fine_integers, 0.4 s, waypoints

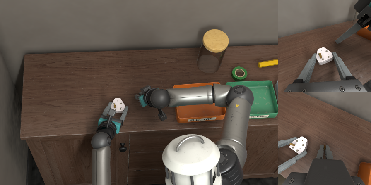R 468 -336 29, 54 -18 -82, -33 -94 -1, 7. L 500 -248 16, 37 -80 -47, -91 -42 0, 55. Camera -55 369 1631, 29 -39 -87, -76 -65 4
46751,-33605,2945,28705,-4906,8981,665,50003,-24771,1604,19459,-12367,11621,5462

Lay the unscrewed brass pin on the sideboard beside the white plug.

46735,-33574,2440,28713,-4909,8960,0,49918,-24717,1685,19421,-12422,11586,4464
